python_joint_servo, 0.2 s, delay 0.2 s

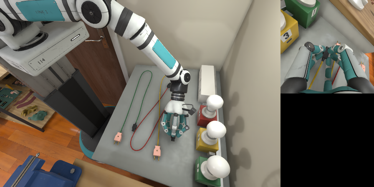R joints -20 85 58 118 -64 68, 700 22 64, 20 -77 -60, -97 -5 -25, 24, tips 0 -21 145, 15 -5 143, 10 14 143, -9 20 145, -18 -10 145. Torso joints 864. Camera 743 -192 633, -40 48 -78, 86 48 -15
arm.servo_j([-0.350, 1.492, 1.017, 2.053, -1.116, 1.178])
arm.gripper.move(0.024)
arm.move_thumb(0.000, -0.021, 0.145)
arm.move_index(0.015, -0.005, 0.143)
arm.move_middle(0.010, 0.014, 0.143)
arm.move_ring(-0.009, 0.020, 0.145)
arm.move_little(-0.018, -0.010, 0.145)
torso.move(0.864)

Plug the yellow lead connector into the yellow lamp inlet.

arm.servo_j([-0.348, 1.364, 1.309, 1.723, -0.908, 1.297])
arm.gripper.move(0.020)
arm.move_middle(0.011, 0.014, 0.143)
arm.move_ring(-0.010, 0.014, 0.143)
arm.move_little(-0.015, -0.005, 0.143)
